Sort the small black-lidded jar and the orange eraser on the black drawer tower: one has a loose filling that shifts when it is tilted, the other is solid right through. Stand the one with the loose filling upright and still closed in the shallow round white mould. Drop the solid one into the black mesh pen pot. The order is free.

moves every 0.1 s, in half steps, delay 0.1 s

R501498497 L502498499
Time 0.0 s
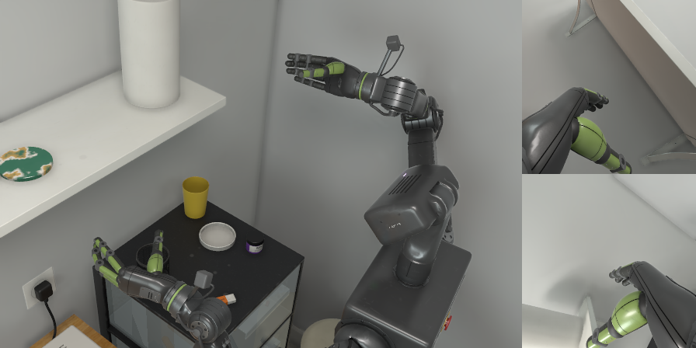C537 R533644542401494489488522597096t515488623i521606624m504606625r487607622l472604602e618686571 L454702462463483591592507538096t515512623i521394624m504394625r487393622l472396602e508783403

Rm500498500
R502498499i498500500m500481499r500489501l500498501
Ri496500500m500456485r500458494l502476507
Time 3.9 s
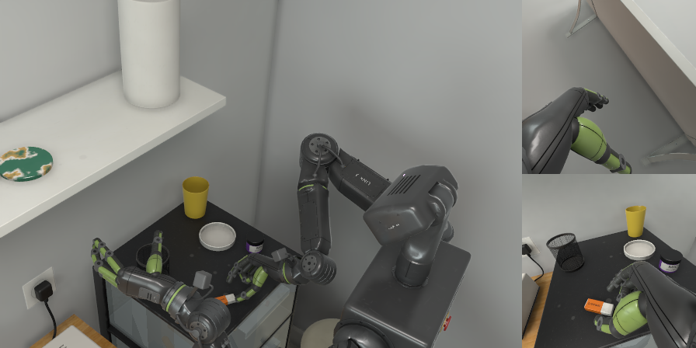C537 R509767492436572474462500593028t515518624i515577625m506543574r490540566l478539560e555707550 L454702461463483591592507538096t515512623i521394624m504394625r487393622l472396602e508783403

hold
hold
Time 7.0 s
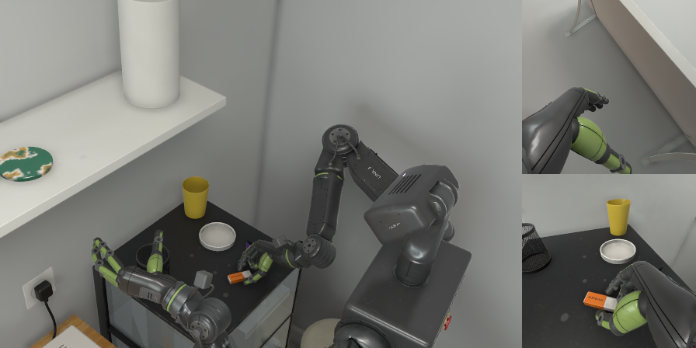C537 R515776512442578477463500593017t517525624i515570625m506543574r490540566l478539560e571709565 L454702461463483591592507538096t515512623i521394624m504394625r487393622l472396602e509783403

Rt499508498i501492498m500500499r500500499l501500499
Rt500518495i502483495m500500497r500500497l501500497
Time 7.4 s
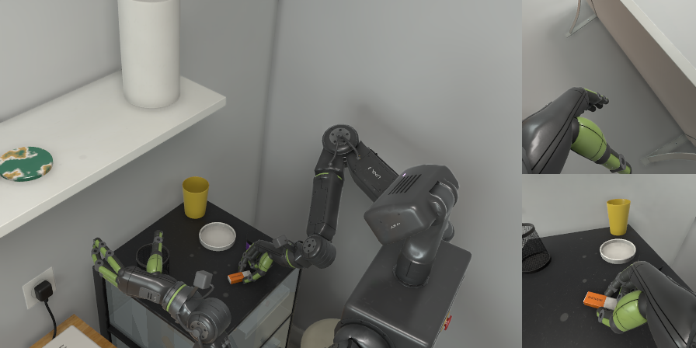C537 R515776512443579477463500593007t517531623i516563624m506543573r490540565l479539559e571709565 L454702461463483591592507538096t515512623i521394624m504394625r487393622l472396602e509783403

R495474499m500500497r500500497l501500497
R493456500t500511497i501490497m500500497r500500497
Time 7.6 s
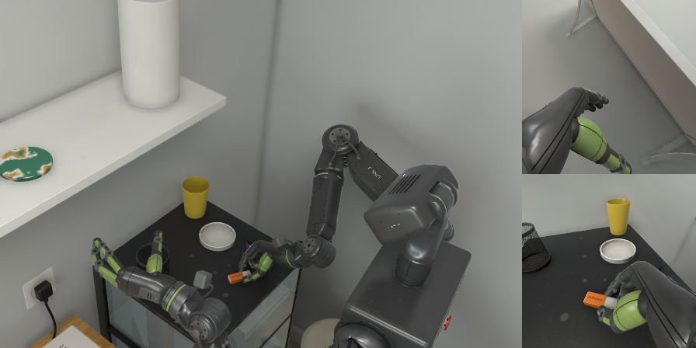C537 R515775512443579477463500593006t517532623i516562624m506543571r490540563l479539557e571708565 L454702461463483591592507538096t515512623i521394624m504394625r487393622l472396602e509783403

R493446500t500505499i500495499m500500497r500500497l500500498
R495444499m500500497r500500497l500500498
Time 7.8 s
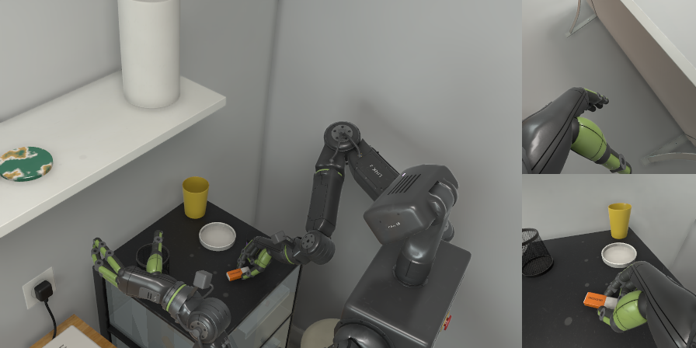C537 R513771512443579477463500593006t516532624i517563624m506543569r490540561l479539555e572705565 L454702461463483591592507538096t515512623i521394624m504394625r487393622l472396602e508783403

R496452498m500500497l500500498
R499470498t501507498i501492498m500500497r500501497l500501498
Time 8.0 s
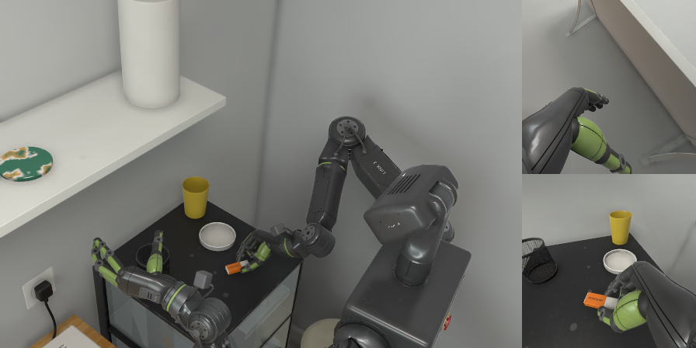C537 R513765512443579477463500593007t516531624i516563625m506543567r490540560l479539554e574702565 L454702461463483591592507538096t515512623i521394624m504394625r487393622l472396602e508783403

R502488499
Rt501508498m500501498l500501499
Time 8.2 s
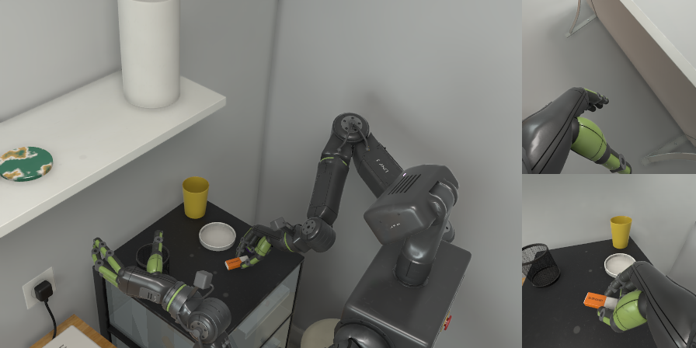C537 R512762512443579477463500593007t516531624i516563625m506543565r490540558l479540553e575699565 L454702461463483591592507538096t515512623i521394624m504394625r487393622l472396602e508783403

hold
R500494500r499501499l500501499
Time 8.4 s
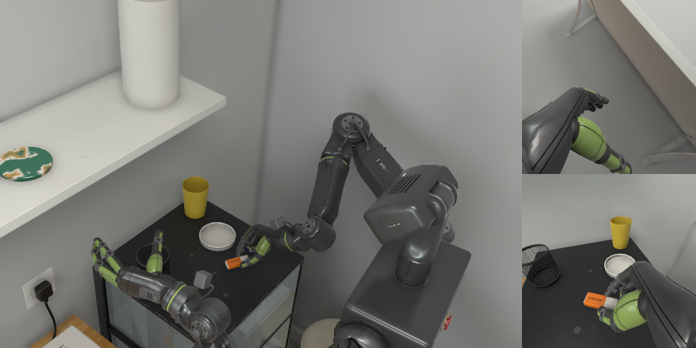C537 R512762512443579477463500593007t516531624i516563625m506544564r490541557l479540552e575699565 L454702461463483591592507538096t515512623i521394624m504394625r487393622l472396602e509783403

R485476497503498494500
R467454496506496487500
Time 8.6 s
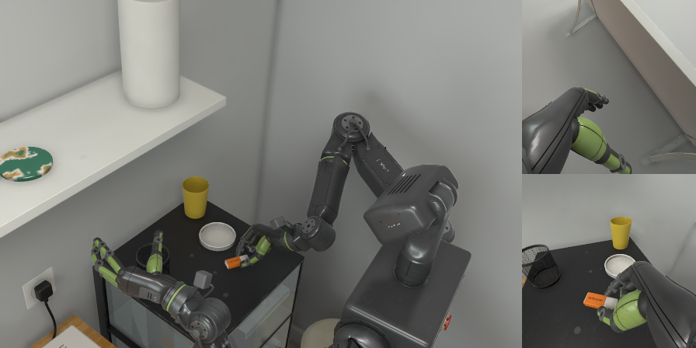C537 R512761512443579477463500593007t516531624i516563625m506544564r490541557l478541551e575699565 L454702461463483591592507538096t515512623i521394624m504394625r487393622l472396602e508783403

R441442491509496481500m500501499r500502499
R420440487512494477500
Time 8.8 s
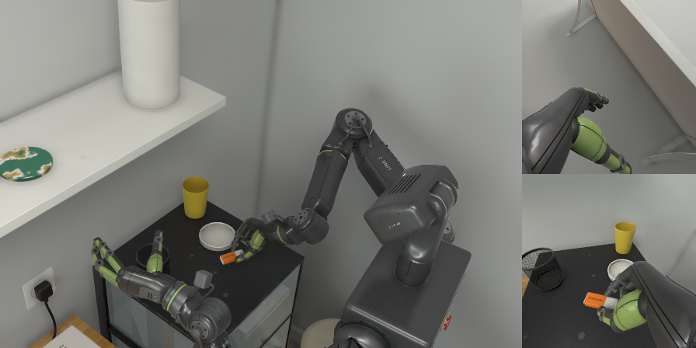C537 R507756511448583478461500592008t516531624i516563625m506544563r490541556l478541551e575695563 L454702461463483591592507538096t515512623i521394624m504394625r487393622l472396602e508783403

R406446483513494474500
R400456485513494474500t501509498
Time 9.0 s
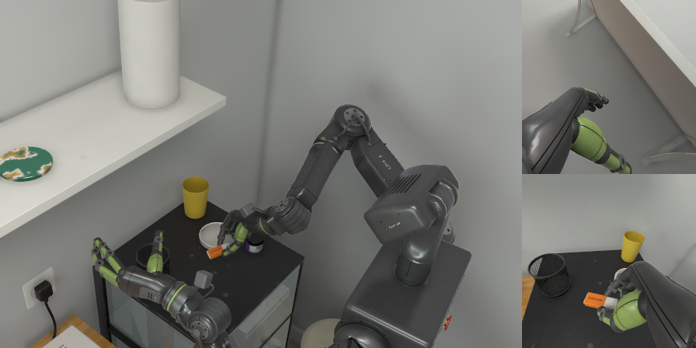C537 R498750510457588481459499591008t516531624i516563625m506545563r490543556l478541551e571690559 L454702461463483591592507538096t515512623i521394624m504394625r487393622l472396602e509783403

R397466487513494474500
R395474488514494476500t502511497i501490497
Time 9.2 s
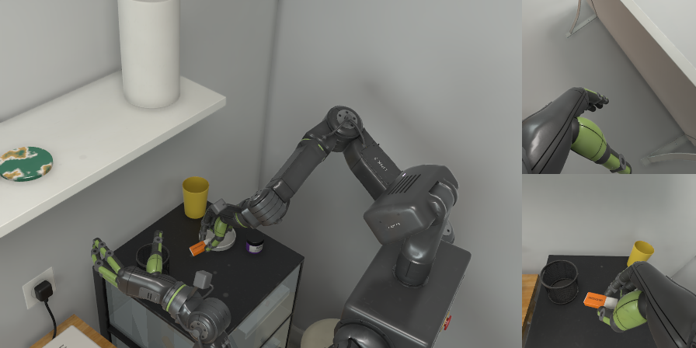C537 R487746508467593484457500590008t516531624i516563625m506545563r490543556l478541551e565687552 L454702461463483591592507538096t515512623i521394624m504394625r487393622l472396602e509783403

R397482487512494477500t502513496i502487496
R401488486513494478500t502515495i502485495
